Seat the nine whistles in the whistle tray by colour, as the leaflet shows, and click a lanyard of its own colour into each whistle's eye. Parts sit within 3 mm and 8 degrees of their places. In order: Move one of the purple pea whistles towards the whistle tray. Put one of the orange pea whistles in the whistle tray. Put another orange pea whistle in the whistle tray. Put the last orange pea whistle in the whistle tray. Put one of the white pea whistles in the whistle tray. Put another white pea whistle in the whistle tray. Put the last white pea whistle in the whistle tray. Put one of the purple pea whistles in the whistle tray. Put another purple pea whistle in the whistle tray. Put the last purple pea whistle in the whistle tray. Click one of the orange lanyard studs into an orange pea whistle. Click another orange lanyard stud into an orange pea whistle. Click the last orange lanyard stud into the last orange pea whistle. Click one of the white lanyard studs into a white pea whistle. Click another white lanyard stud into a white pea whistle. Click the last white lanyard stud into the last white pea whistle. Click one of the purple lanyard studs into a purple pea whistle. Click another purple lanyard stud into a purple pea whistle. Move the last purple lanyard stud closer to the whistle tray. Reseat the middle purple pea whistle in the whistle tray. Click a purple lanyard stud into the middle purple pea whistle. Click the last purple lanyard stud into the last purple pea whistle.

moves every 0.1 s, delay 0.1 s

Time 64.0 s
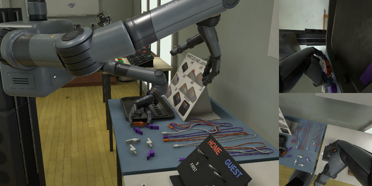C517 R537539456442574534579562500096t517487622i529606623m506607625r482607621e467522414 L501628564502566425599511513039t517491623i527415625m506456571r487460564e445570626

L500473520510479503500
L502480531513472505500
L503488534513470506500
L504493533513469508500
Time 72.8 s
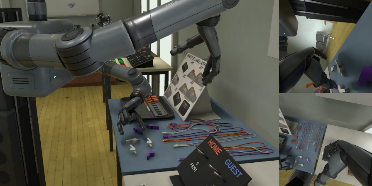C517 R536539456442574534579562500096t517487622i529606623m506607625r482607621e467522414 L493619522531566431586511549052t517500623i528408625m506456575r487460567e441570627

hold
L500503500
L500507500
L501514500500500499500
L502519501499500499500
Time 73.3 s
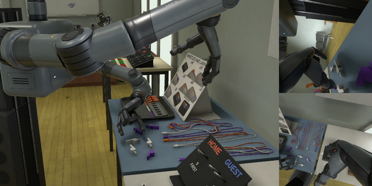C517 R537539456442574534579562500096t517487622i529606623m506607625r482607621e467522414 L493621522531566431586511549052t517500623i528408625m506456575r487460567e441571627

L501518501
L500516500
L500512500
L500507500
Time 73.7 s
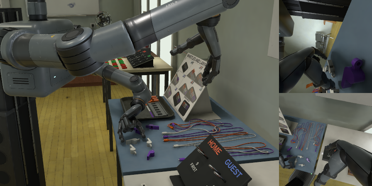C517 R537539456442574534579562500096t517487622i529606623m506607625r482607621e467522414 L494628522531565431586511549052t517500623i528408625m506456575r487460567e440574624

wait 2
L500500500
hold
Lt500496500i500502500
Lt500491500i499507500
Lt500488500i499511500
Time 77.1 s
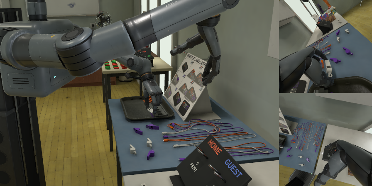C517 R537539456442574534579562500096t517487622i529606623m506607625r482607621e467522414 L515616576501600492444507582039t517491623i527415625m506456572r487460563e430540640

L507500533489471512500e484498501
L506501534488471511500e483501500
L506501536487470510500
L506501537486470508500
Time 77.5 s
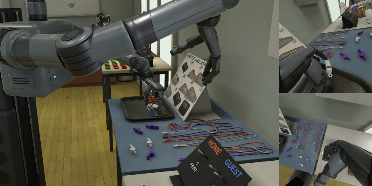C517 R537539456442574534579562500096t517487622i529606623m506607625r482607621e467522414 L518616590490596472412505548039t517491623i527415625m506456572r487460563e423540641

L506501538485470506500t499498500i500502500m500500499
L505502540485471504500
L505504542485471502500
L504507540486473500500e482512494
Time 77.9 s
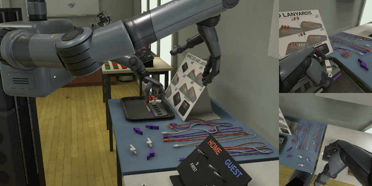C517 R537539456442574534579562500096t517487622i529606623m506607625r482607621e467522414 L520616607501586448400503503039t516491623i527415625m506456571r487460563e413545639

L503511535487477499500e487512494
L502511524491484499500e492511495
L501509511496492499500e497507497
L500505503499497500500e499503499
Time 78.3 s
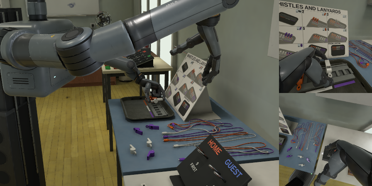C517 R536539456442574534579562500096t517487622i529606623m506607625r482607621e467522414 L522620619519576438404502474039t516491623i527415625m506456571r487460563e407551636

L500502500
hold
hold
hold
L500503500500499500500
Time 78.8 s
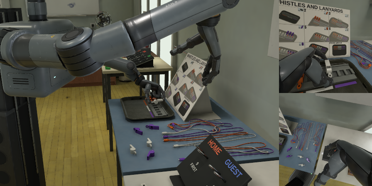C517 R537539456442574534579562500096t517487622i529606623m506607625r482607621e467522414 L522621620520576438404502472039t516491623i527415625m506456571r487460563e407551636

L501506500
L501511500t502498501
L501514500500499501500
L500513499
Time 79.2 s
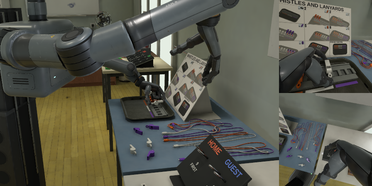C517 R536539456442574534579562500096t517487622i529606623m506607625r482607621e467522414 L522623620520576438404502471039t516491623i527415625m506456571r487460563e407553636

L500509500501500500500
L500506500504500500500
L500504500508500501500t499498500
L499504500509499502500
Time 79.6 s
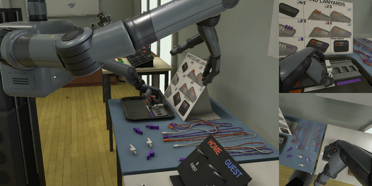C517 R537539456442574534579562500096t517487622i529606623m506607625r482607621e467522414 L523628620520577440404502471039t518491624i527415625m506456571r487460563e409554636

L499504499507499502500
L499503499504500500500t497497499e503494502
Le502497501
L501502500
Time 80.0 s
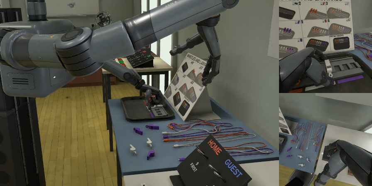C517 R536539456442574534579562500096t517487622i529606623m506607625r482607621e467522414 L522629620519583448404503471040t517492624i527416625m506456571r487460563e412547638

L501501500500500500500
hold
hold
Lt500497500i500501500
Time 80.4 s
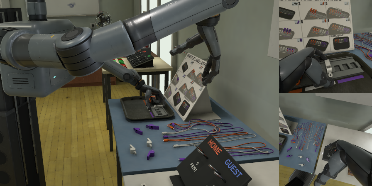C517 R536539456442574534579562500096t517487622i529606623m506607625r482607621e467522414 L522629619519583448404503471041t516493623i527416625m506456571r487460563e412547638

L500500500501500500500t500499500
Lt500501500i500499500
L500501500500500500500t500501500i500498500
Lt500502500i500497500
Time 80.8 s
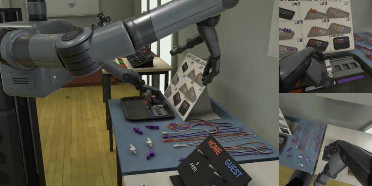C517 R536539456442574534579562500096t517487622i529606623m506607625r482607621e467522414 L522629619519584449404503471041t517494623i527416625m506456571r487460563e411548638

L500499500t500503500i500497500
L500495500t500506500i501494500m500500501r500500501
L500489499500501500500m500500502r500500502
L500478496503502501500m500500503
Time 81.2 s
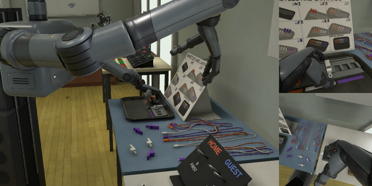C517 R537539456442574534579562500096t517487622i529606623m506607625r482607621e467522414 L522629620519584448404503471045t516496623i527413625m506456571r487460563e411547638

L499470489508504502500r500500502
L499469471516510504500i500499500m500500502
L500473455523515505500r500500501
L502480450527518505500r500500501
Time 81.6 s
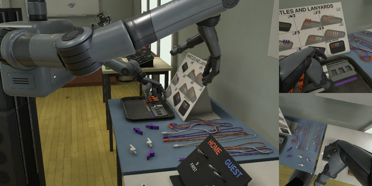C517 R536539456442574534579562500096t517487622i529606623m506607625r482607621e467522414 L522618614512590458402503479052t516500623i528408625m506456574r487460566e408544638

L504488454528521504500
L505492458527523503500
L505494463525524501500
L504494466524525498500
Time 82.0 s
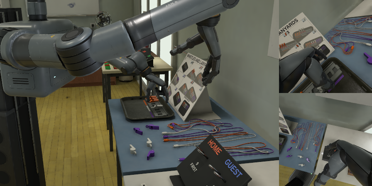C517 R536539456442574534579562500096t517487622i529606623m506607625r482607621e467522414 L523612597500600493400500505052t516500623i528408625m506456575r487460567e422541641

L504495468523526496500
L504495470521528494500
L504496471519529493500
L503497472517530492500
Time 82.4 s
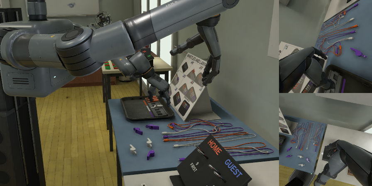C517 R537539456442574534579562500096t517487622i529606623m506607625r482607621e467522414 L526609581510594532412494546052t516500623i528408625m506456575r487460567e438537640

L503497473514530490500
L502497474511531489500
L500498475509532489500
L499499476506533489500
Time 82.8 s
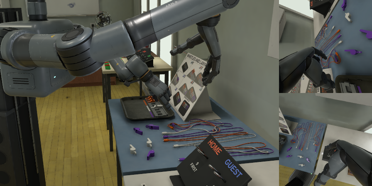C517 R537539456442574534579562500096t517487622i529606623m506607625r482607621e467522414 L528607570541581541440490579052t516500623i528408625m506456575r487460567e443540638

L499499477503534490500
L497499479500534492500
L496500479498534493500
L495501480497532495500
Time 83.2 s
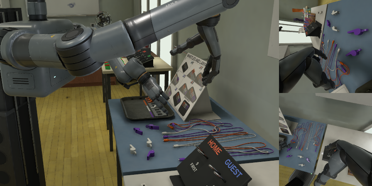C517 R536539456442574534579562500096t517487622i529606623m506607625r482607621e467522414 L529606560566571523478489597052t516500623i528408625m506456575r487460567e443536639

L494501482496530498500
L495500486496526499500
L496499489497522500500
L495500490497520501500e521485492
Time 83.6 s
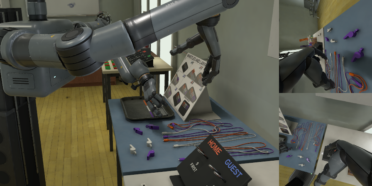C517 R537539456442574534579562500096t517487622i529606623m506607625r482607621e467522414 L526606549573566483529493595052t516500623i528408625m506456575r487460567e449527637

L493501488497523502500e521497491
L489503483497530504500
L487503481498534505500
L486504480499535506500
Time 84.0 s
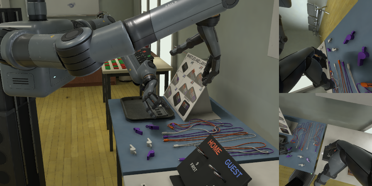C517 R536539456442574534579561500096t517487622i529606623m506607625r482607621e467522414 L522607542560566455562497578052t516500623i528408625m506456575r487460567e459525634

L486505479500535506500
L485505479501535506500
L484504477502536506500
L485504477502535505500e542513460
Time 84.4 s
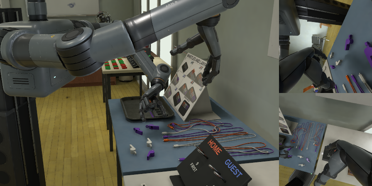C517 R537539456442574534579562500096t517487622i529606623m506607625r482607621e467522414 L516609533530569434591501542052t516500623i528408625m506456575r487460567e474531625

L485504476502535504500
L485504475502535503500
L484505474502536503500
L484505473502536502500
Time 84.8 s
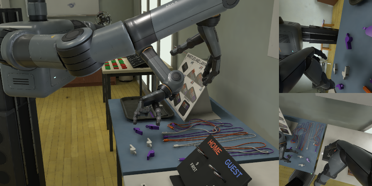C517 R537539456442574534579562500096t517487622i529606623m506607625r482607621e467522414 L507611523488571431599507490052t516500623i528408625m506456575r487460567e490537607

L485506471501536501500
L486506470501535501500
L487508472500533502500
L489511475500531502500
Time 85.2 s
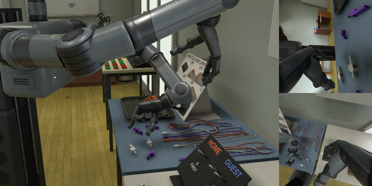C517 R537539456442574534579562500096t517487622i529606623m506607625r482607621e467522414 L499614511449572453575510435052t516500623i528408625m506456575r487460567e500542581

L492511481500524501500
L496508488500513500500
L498505495499506500500
hold
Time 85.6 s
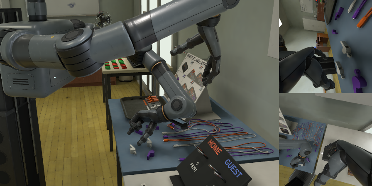C517 R536539456442574534579562500096t517487622i529606623m506607625r482607621e467522414 L495618504434571474548512413052t516500623i528408625m506456575r487460567e500546560

hold
hold
hold
hold
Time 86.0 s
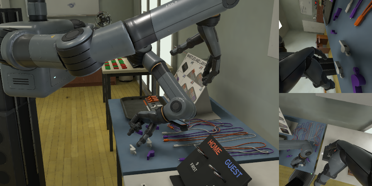C517 R537539456442574534579562500096t517487622i529606623m506607625r482607621e467522414 L495619504434570474546511412052t516500623i528408625m506456575r487460567e500546559

hold
L499503500
L499507499
L498513497500500499500e498504491
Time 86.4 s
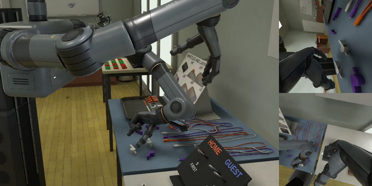C517 R537539456442574534579562500096t517487622i529606623m506607625r482607621e467522414 L494619504434570474546511412052t516500623i528408625m506456575r487460567e500546559

L498518497
L499519498
L499516499
L500511500
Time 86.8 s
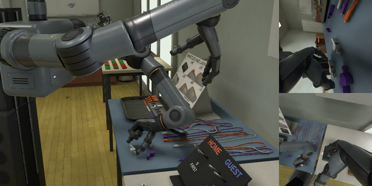C517 R536539456442574534579562500096t517487622i529606623m506607625r482607621e467522414 L494626503434571474546511412052t516500623i528408625m506456575r487460567e498550556

L500507500
L500503500
hold
hold
Lt501493501i500504500
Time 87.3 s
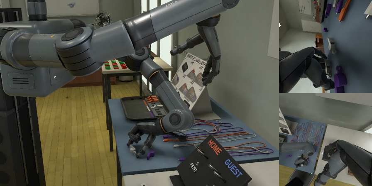C517 R537539456442574534579562500096t517487622i529606623m506607625r482607621e467522414 L494630502434571474546511412052t516500623i528408625m506456575r487460567e497552554

Lt500487501i499510500
Lt500488500i499511500
Lt500499500i500501500
Lt500501500i500499500m500500498r500500498
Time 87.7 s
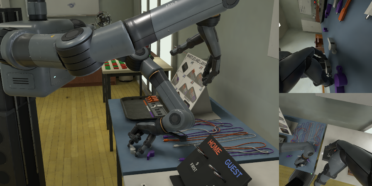C517 R537539456442574534579562500096t517487622i529606623m506607625r482607621e467522414 L494630502434571474546511412039t516491624i527415625m506456575r487460567e497552554

Lt501499500i500501500m500500497
Lr500500497
Lm500500498
hold
Li500502500
Lr500499499
L499498500
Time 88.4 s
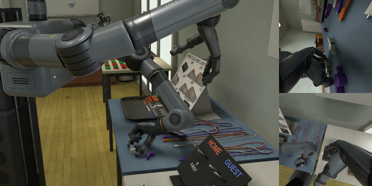C517 R537539456442574534579562500096t517487622i529606623m506607625r482607621e467522414 L494630502434571474546511412040t517491624i527415625m506456571r487460564e497552554

L499493500
L501484503500497499500
L501474507501491497500
L502471517503482495500t500498500
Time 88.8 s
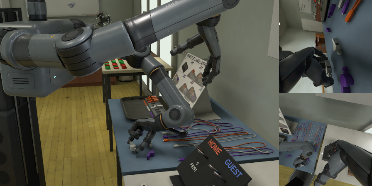C517 R537539456442574534579562500096t517487622i529606623m506607625r482607621e467522414 L494625503436572472550510414040t517492624i527415625m506456571r487459563e499549557

L504475532505473494500
L505483541507467493500
L505490542508466494500
L505494539509466495500
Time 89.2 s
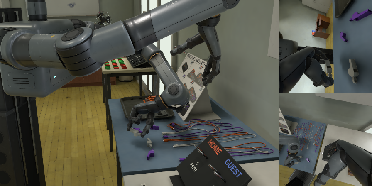C517 R537539456442574534579562500096t517487622i529606623m506607625r482607621e467522414 L497616516460581457581509442039t517491624i527415625m506456571r487459563e500539583

L505497537509465496500
L504498534510466498500e476482545
L504499533511466499500
L505499531510467500500
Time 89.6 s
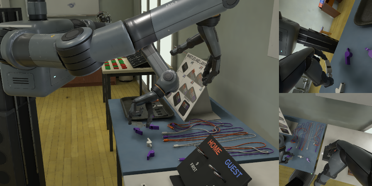C517 R537539456442574534579562500096t517487622i529606623m506607625r482607621e467522414 L500615532489589456599509492039t517491624i527415625m506456571r487459563e490531608

L505499530510466501500
L505499529510466503500t499499500
L505500529510466504500
L506499528509467505500
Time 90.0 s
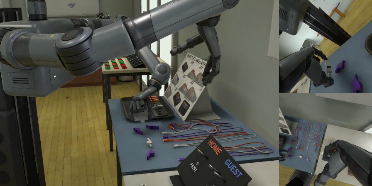C517 R537539456442574534579562500096t517487622i529606623m506607625r482607621e467522414 L503615546507595470589508544040t516491624i527415625m506456571r487459563e478524622

L506499527508467506500t500498500
L506500527508467507500
L507500527507467508500
L508500528505466509500t501499500
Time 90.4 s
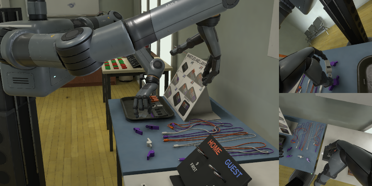C517 R537539456442574534579562500096t517487622i529606623m506607625r482607621e467522414 L506615559509599486555507583039t516491624i527415625m506456571r487459563e467519629

L508500528504466510500
L507499528503466510500
L507500529502466510500
L508500530501466510500t500498500
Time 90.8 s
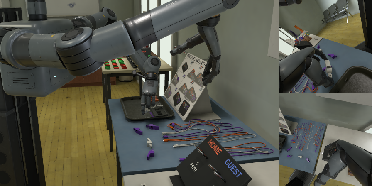C517 R537539456442574534579562500096t517487622i529606623m506607625r482607621e467522414 L509615572498600494505506600040t517492624i527415625m506456571r487459563e457515634

L508500530499467510500
L508500530497467510500
L508501532496466510500
L507501533496466509500
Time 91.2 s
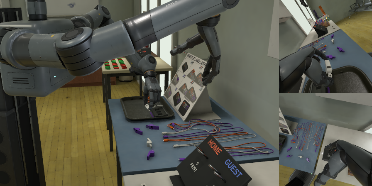C517 R537539456442574534579562500096t517487622i529606623m506607625r482607621e467522414 L512615585487598487455506589040t516491624i527415625m506456571r487459563e449512636

L507500533495466508500
L507500533493467507500
L507501536492466506500
L507501537492466505500
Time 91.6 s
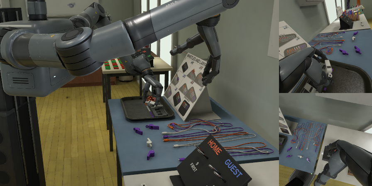C517 R536539456442574534579562500096t517487622i529606623m506607625r482607621e467522414 L515615599486594470416505554040t516491624i527415625m506456571r487459563e443509636

L507501538491466504500
L506502539491467502500e489499501
L506504539491469501500
L506506535492472500500
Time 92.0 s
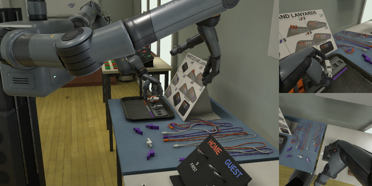C517 R536539456442574534579562500096t517487622i529606623m506607625r482607621e467522414 L519615616501588452400504505040t516491624i527415625m506456571r487459563e438507636

L504511529494477500500
L503511518496484499500
L502508509498491499500
L501504503
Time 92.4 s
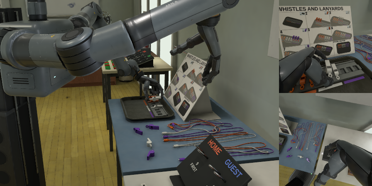C517 R537539456442574534579562500096t517487622i529606623m506607625r482607621e467522414 L521619626516583447403503476040t516491624i527415625m506456571r487459563e439508637

L501501500
Lt501498500
hold
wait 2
L500500500500499500500
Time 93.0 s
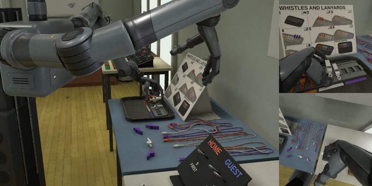C517 R537539456442574534579562500096t517487622i529606623m506607625r482607621e467522414 L521620627517583447404503473039t517491624i527415625m506456571r487459563e440509637

hold
L501502499t500498500
L502506498500501500500
L503511497
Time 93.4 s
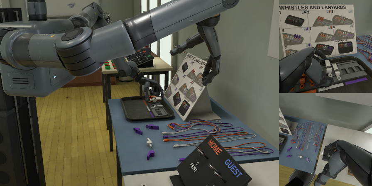C517 R536539456442574534579562500096t517487622i529606623m506607625r482607621e467522414 L521621627518583447404503473039t517491624i527415625m506456571r487459563e440509637

L502515498
L501514499
L500509500501500500500
L500506500505500501500
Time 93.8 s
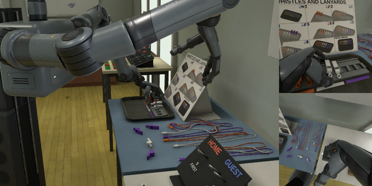C517 R537539456442574534579562500096t517487622i529606623m506607625r482607621e467522414 L522626626517583447404503473039t517491624i527415625m506456571r487459563e446512636

L499504501509500502500
L500503501510500501500
L500504500508501501500t499498500
L499503499505501502500
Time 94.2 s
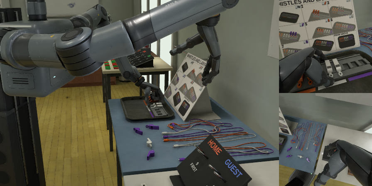C517 R536539456442574534579562500096t517487622i529606623m506607625r482607621e467522414 L522628627516588456404505473040t518492624i527416625m506456571r487459563e446511636

hold
L501502501t499498500
hold
hold
Lt500498500i500501500
